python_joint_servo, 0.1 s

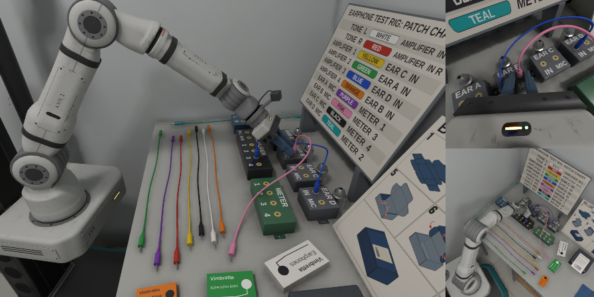R joints -21 28 101 -76 24 95, 725 163 855, 75 -13 -65, -16 -99 1, 20. Torso joints 293. Camera 640 -533 1281, -14 84 -53, 99 15 -1
arm.servo_j([-0.370, 0.485, 1.755, -1.319, 0.421, 1.650])
arm.gripper.move(0.020)
torso.move(0.293)

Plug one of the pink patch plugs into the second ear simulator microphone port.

arm.servo_j([-0.379, 0.456, 1.778, -1.308, 0.429, 1.644])
